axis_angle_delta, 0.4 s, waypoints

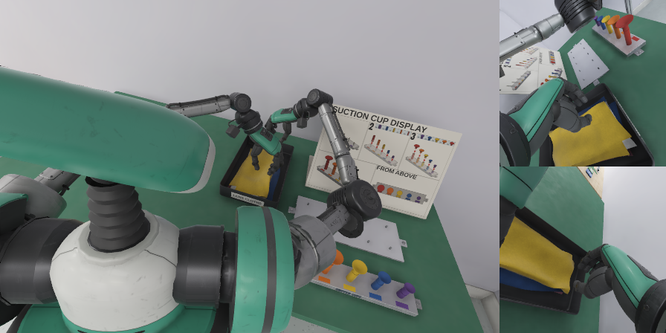R 622 -317 115, 15 -5 -99, 44 90 2, 26, tips 15 27 124, 21 67 126, 4 68 125, -12 68 122, -27 70 109. L 443 -257 117, 1 0 -100, 31 95 0, 26, tips 15 -26 124, 21 -68 125, 4 -68 126, -13 -68 122, -28 -70 110. Base. Camera -110 -143 619, 74 -9 -67, -2 -99 11

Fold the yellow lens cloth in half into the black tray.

right position: 0.1 0.5 0.4; gripper: 3.9; thumb: 0.0 -0.8 0.0; index: 0.0 0.8 0.0; middle: 0.0 0.8 0.0; ring: 0.0 0.8 0.0; little: 0.0 0.8 0.0
left position: 0.0 0.6 0.4; gripper: 4.0; thumb: 0.0 0.9 0.0; index: 0.0 -0.8 0.0; middle: 0.0 -0.9 0.0; ring: 0.0 -0.9 0.0; little: 0.0 -0.9 0.0
base: 0.0 0.0 0.0
